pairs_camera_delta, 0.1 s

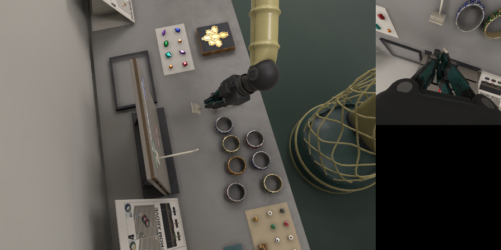R 85 -74 988, -53 28 80, 14 96 -24, 4. Base. Camera 1063, -4 -34 -94

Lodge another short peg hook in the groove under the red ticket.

position x=-27 y=+28 z=-30 rotation rx=+1.0 ry=+8.3 rz=-3.0 grip=-4 | base forward=+0 left=+0 turn_left=+0.0
